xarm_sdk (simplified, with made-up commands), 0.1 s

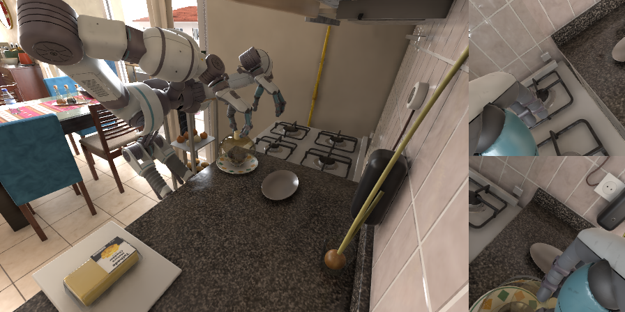R 583 -86 160, 0 0 -100, 100 0 0, 13, tips 23 41 153, 30 70 153, 6 79 155. L 582 182 171, 0 1 -100, -100 0 0, 104, tips 21 4 153, 30 -120 155, 5 -120 155. Camera 978 -771 510, -44 74 -51, 85 53 2
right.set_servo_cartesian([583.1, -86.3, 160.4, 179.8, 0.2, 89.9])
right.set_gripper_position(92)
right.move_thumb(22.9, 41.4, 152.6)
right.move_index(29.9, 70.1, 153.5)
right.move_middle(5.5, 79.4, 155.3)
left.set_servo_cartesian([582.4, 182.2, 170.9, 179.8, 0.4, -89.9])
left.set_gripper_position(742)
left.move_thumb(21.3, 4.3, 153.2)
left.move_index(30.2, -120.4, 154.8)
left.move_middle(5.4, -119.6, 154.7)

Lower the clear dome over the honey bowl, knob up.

right.set_servo_cartesian([584.1, -85.8, 156.4, 179.9, 0.2, 89.9])
right.set_gripper_position(3)
right.move_thumb(18.9, 56.4, 147.6)
right.move_index(29.8, 66.8, 152.4)
right.move_middle(6.5, 66.4, 150.2)
left.set_servo_cartesian([582.8, 182.0, 170.7, 179.8, 0.3, -89.9])
left.set_gripper_position(746)
left.move_thumb(21.1, 5.0, 153.1)
left.move_middle(5.5, -119.3, 154.6)
